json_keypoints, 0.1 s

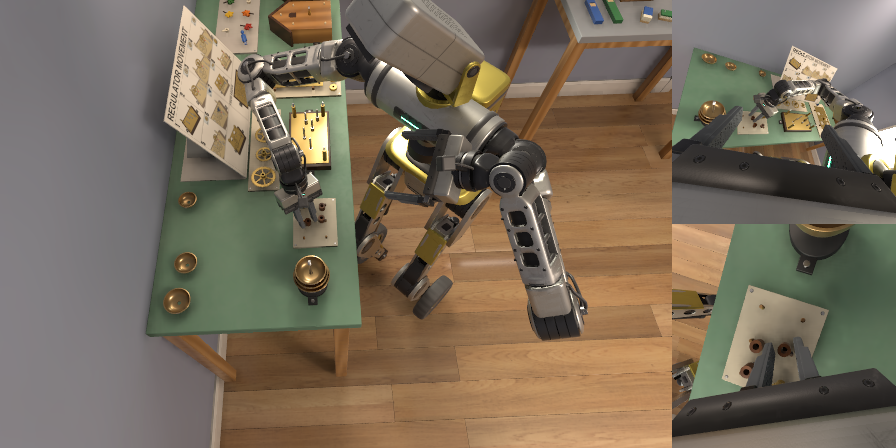R 328 -137 30, 8 34 -94, 97 -22 0, 27. L 249 68 406, 23 -85 -47, -84 -42 34, 110. Base. Camera 689 332 1118, -33 -33 -88, -70 72 -1
{"right": {"points": [318.9, -178.2, 142.5, 305.2, -132.2, 30.0, 351.3, -142.7, 30.0]}, "left": {"points": [220.9, 169.8, 462.7, 194.1, 40.7, 427.6, 303.7, 95.2, 383.9]}, "base": [0.0, 0.0, 0.000]}

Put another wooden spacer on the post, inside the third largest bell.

{"right": {"points": [319.0, -178.3, 142.6, 314.6, -134.5, 30.1, 342.1, -140.8, 30.1]}}
